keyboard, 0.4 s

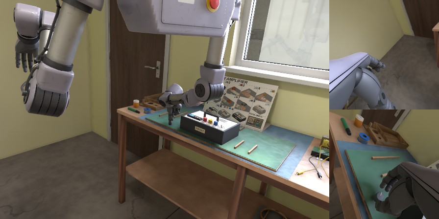R 67 492 1255, 0 100 0, 11 0 99, 30, tips 15 24 124, 22 69 125, 5 70 125, -11 40 66, -27 38 59. L -483 183 877, 0 100 0, 56 0 -83, 96, tips 15 12 123, 26 -105 124, 5 -106 125, -16 -106 122, -40 -102 103. Base. Camera 536, 2 32 95, 100 -7 0

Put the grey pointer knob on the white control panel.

R> f12 q1
